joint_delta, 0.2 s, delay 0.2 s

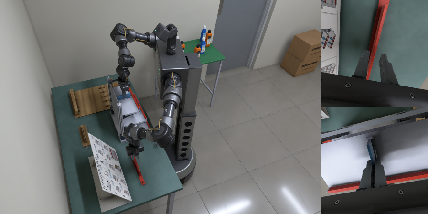R joints 119 -15 -101 99 -67 23 11, 383 106 1166, 3 1 -100, 27 -96 0, 3. L joints 96 78 -124 120 -65 -13 -125, 332 486 951, 0 0 -100, -96 -27 0, 22. Torso joints 862. Base. Camera 320 1462 2428, -10 -69 -72, -99 12 3

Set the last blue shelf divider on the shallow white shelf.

R501500500500500501500515 L441493506473554475471500 B500500500
